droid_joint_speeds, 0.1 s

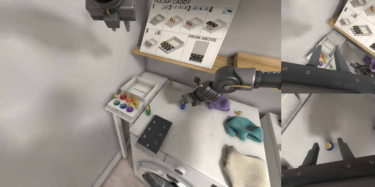R joints 103 46 -118 110 -46 -24 -44, 613 -292 65, 56 11 -82, 20 -98 0, 50. L joints 148 8 -105 100 -71 4 -2, 565 37 469, 78 -8 -63, -11 -99 -1, 35. Torso joints 703. Base. Head -3 41. Camera 134 -5 557, 75 -4 -66, -5 -100 0

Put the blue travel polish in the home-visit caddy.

[-0.02, -0.01, 0.00, -0.03, 0.01, 0.00, -0.02, 0.55, -0.01, 0.00, 0.00, 0.00, 0.00, 0.00, -0.01, 0.68, 0.000, 0.000, 0.000, 0.00, 0.00, 0.00]
